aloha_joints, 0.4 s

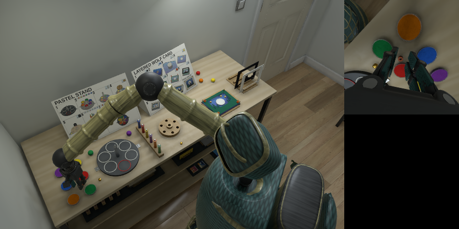R joints 123 -7 43 82 -39 -56 137, 755 194 49, -1 -1 -100, 98 17 -1, 29. Torso joints 541. Base. Camera 72 503 1257, 31 -57 -76, -88 -47 0
[2.153, -0.116, 0.756, 1.427, -0.689, -0.983, 2.389, 0.25, 0.541, 0.000, 0.000, 0.000]

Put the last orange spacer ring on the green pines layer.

[2.151, -0.118, 0.750, 1.430, -0.690, -0.968, 2.395, 0.25, 0.541, 0.000, 0.000, 0.000]
